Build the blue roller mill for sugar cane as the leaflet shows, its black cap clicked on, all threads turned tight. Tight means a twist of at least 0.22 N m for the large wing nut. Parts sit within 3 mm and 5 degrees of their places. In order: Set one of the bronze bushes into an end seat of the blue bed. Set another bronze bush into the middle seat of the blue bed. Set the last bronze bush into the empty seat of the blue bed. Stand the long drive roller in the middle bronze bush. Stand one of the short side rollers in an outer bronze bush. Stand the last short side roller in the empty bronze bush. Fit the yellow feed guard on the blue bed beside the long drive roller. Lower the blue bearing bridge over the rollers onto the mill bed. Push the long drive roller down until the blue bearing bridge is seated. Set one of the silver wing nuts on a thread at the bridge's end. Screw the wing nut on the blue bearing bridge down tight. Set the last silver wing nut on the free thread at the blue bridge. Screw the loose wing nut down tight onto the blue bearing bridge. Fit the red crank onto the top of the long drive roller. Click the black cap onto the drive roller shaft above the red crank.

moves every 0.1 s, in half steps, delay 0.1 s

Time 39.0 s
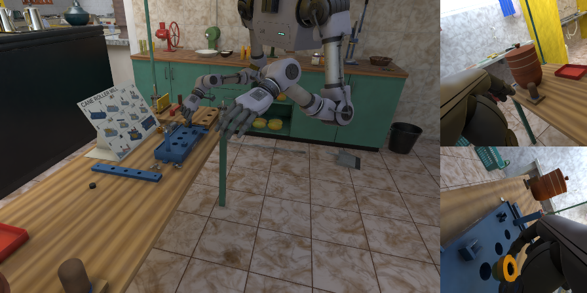C529 R454639562454589497485489402020t514523624i522569625m505545562r488543556l472540551e550587620 L508582421460591494556530577096t515512623i526395624m505394625r484394622l460398603e604589475

R493516496502502501500
hold
hold
hold
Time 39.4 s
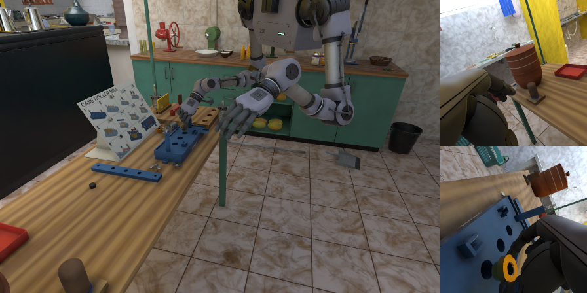C529 R453641562454589498484490402020t514523624i522569625m505545562r488543556l472540551e550587617 L508582422460591494556530577096t515512623i526395624m505394625r484394622l460398603e604589474

R500502500
R501506498
R503508499498500499500
R504508498
R503510499
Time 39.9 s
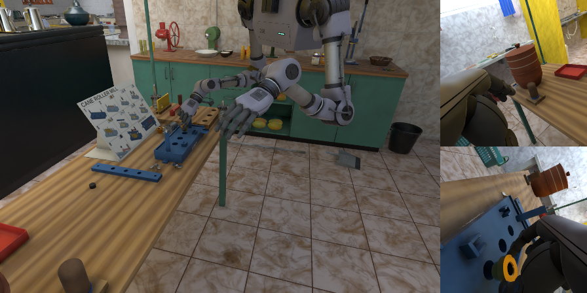C529 R453643561454589497484489402020t514523624i522569625m505545562r488543556l472540551e550587617 L508582422460591494556530577096t515512623i526395624m505394625r484394622l460398603e604589474

R502510497499500497500
R502506497
hold
R502502501
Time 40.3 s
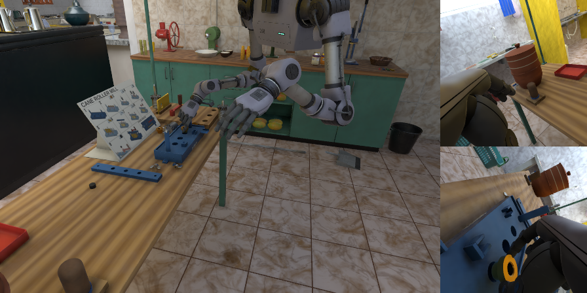C529 R454644561455589497484489402020t514523624i522569625m505545562r488543556l472540551e550588616 L508582421460591494556530577096t515512623i526395624m505394625r484394622l460398603e604589474

R502506501
R500508500
R498510499
R498508499
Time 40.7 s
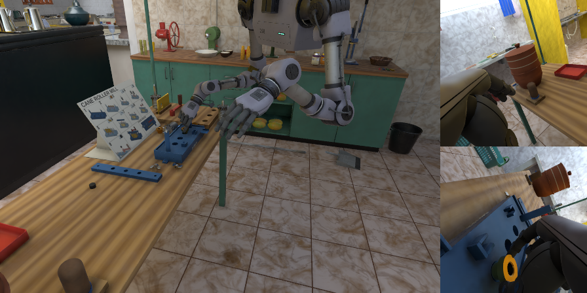C529 R454646561455589497484489402020t514523624i522569625m505545562r488543556l472540551e550588616 L508582421460591494556530577096t515512623i526395624m505394625r484394622l460398603e604589474

R500508500
R502510501
R500510500
R500508500
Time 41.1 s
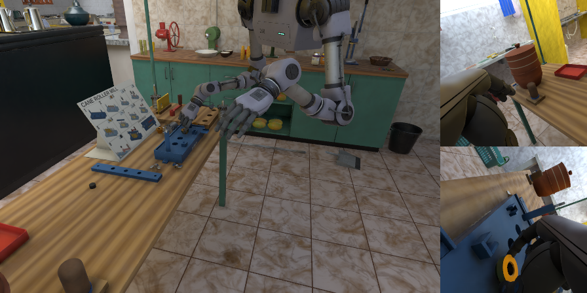C529 R454648561455589497484489402019t514523624i522569625m505545562r488543556l472540551e549588616 L508582421460591494556530577096t515512623i526395624m505394625r484394622l460398603e604589474

R500508500
R500508500
R500498500
hold
